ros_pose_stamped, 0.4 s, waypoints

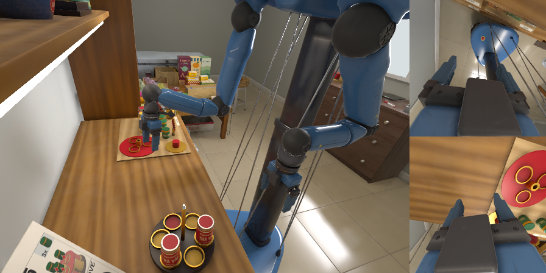R 471 -230 133, 9 3 -100, 23 -97 -1, 71. L 165 216 131, 0 0 -100, 0 -100 0, 94. Base. Camera 629 516 645, -42 -74 -53, -89 45 8
right_pose: {position: {x: 0.4707, y: -0.2299, z: 0.1332}, orientation: {x: -0.992, y: -0.115, z: -0.048, w: 0.010}}
right_gripper: {position: 0.0705}
left_pose: {position: {x: 0.1654, y: 0.2158, z: 0.1307}, orientation: {x: 1.000, y: 0.001, z: 0.000, w: 0.000}}
left_gripper: {position: 0.0940}
base: {forward: 0.0000, left: 0.0000, turn_left: 0.000}

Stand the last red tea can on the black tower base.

right_pose: {position: {x: 0.4482, y: -0.3823, z: 0.1323}, orientation: {x: -0.988, y: -0.153, z: -0.032, w: 0.007}}
left_pose: {position: {x: 0.1655, y: 0.2159, z: 0.1310}, orientation: {x: 1.000, y: 0.001, z: 0.000, w: 0.000}}
base: {forward: 0.0001, left: 0.0001, turn_left: 0.000}
